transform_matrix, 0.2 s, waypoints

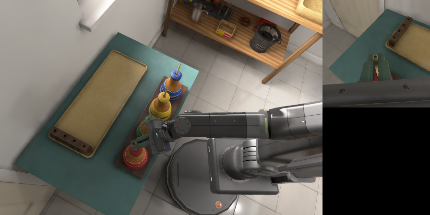R 528 -26 279, 77 20 -61, 25 -97 0, 7. Base. Camera 524 130 991, -11 -39 -91, -99 -1 13
matrix: 0.590 0.250 0.768 0.528 0.151 -0.968 0.199 -0.026 0.793 -0.001 -0.609 0.279; gripper: 0.007
base: 0.000 0.000 0.000

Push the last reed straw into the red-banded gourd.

matrix: 0.589 0.253 0.768 0.528 0.153 -0.967 0.201 -0.026 0.794 -0.001 -0.608 0.259; gripper: 0.004
base: 0.000 0.000 -0.001
